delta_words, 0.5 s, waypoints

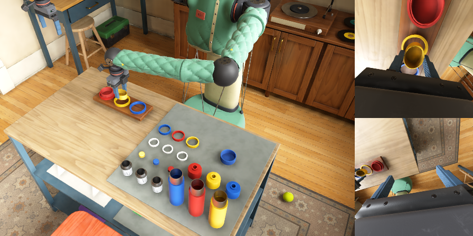R -623 752 1376, 0 100 0, -80 0 60, 110. L -291 995 1175, 0 100 0, 52 0 85, 48. Base. Camera 1080, -1 71 71, 100 1 0

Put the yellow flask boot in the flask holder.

R right 0 tipaway 0 L left 3 down 16 away 3 tipaway 0 close 4
